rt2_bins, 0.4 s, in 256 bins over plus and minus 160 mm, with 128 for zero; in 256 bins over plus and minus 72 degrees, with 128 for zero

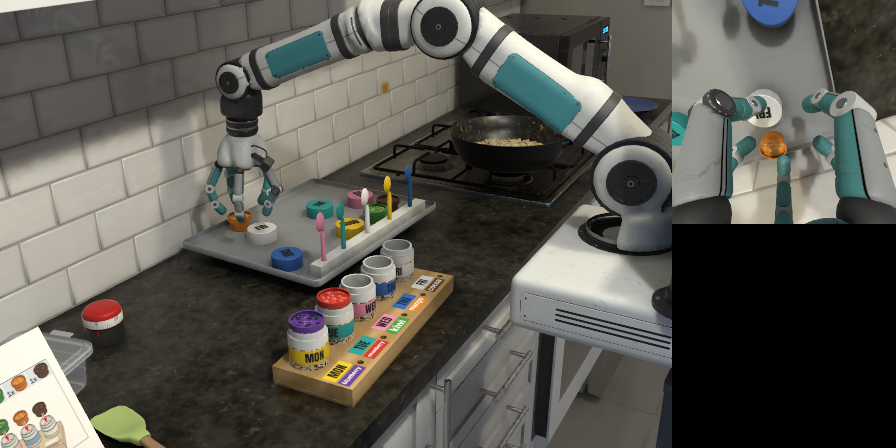R 755 90 106, 7 -1 -100, 98 21 7, 74, tips 0 -45 146, 43 -14 147, 27 36 146, -27 36 146, -42 -13 146. Base. Camera -153 1090 616, 53 -76 -38, -83 -56 -4

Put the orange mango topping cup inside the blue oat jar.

0 173 94 121 128 127 125 136 128 128 128 128 128 128 128 128 128 128 128 128 128 128 128 128 128 128
